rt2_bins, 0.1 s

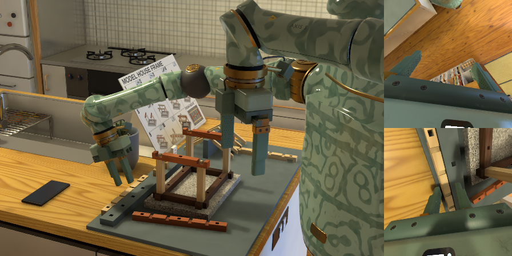R 465 -492 65, -27 26 -92, -67 64 38, 31. L 399 117 379, 0 0 -100, 0 100 0, 110. Base. Camera 771 872 732, -33 -88 -34, -94 35 1

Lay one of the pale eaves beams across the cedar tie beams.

0 128 128 127 128 128 128 182 128 128 128 128 128 128 0 128 128 128
